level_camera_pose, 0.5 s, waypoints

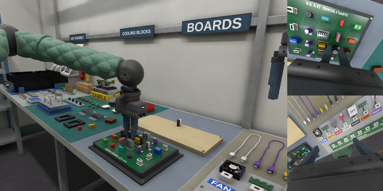R 296 77 307, 0 100 0, 49 0 -87, 110. L -42 274 580, 0 100 0, -72 0 70, 24. Camera 308, 0 23 97, 100 -1 0
R574519327500600500549500413110 L490568395500600500428500570024

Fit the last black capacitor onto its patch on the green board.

L491564396500600500428500569025
